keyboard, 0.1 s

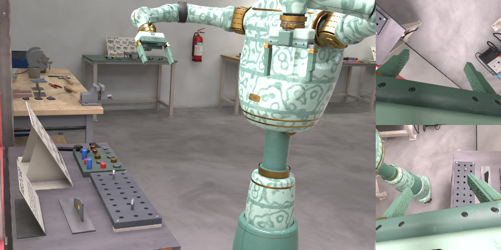R -101 210 1795, 36 73 -58, -81 -6 -59, 110. L 275 160 1247, 1 100 0, 80 0 -60, 110. Base. Camera 728, 1 25 97, 100 -6 0

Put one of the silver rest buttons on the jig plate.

R> a6 r3 w16 i4 q4 j4
